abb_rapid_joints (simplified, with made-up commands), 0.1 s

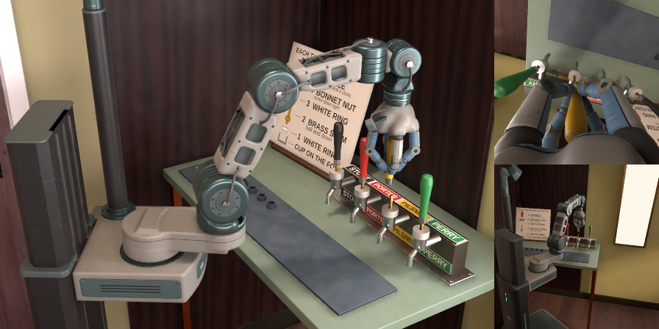R joints 4 -21 19 71 -1 90 -77, 614 104 247, -1 0 -100, -7 100 0, 11, tips 0 -15 156, 15 0 156, 0 15 156, -15 0 156. Torso joints 568. Base. Camera 382 -1356 1011, -6 88 -46, 100 6 -2
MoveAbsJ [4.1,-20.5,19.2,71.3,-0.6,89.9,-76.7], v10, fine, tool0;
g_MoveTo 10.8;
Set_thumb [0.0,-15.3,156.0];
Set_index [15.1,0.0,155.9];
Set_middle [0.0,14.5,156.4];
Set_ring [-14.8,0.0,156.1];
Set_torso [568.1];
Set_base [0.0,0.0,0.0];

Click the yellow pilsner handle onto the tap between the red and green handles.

MoveAbsJ [2.4,-17.9,19.8,74.3,-0.6,85.9,-77.5], v150, fine, tool0;
g_MoveTo 0.0;
Set_thumb [0.0,2.6,145.6];
Set_index [-11.2,0.0,138.5];
Set_middle [0.0,-12.7,137.9];
Set_ring [12.3,0.0,138.8];
Set_torso [566.7];
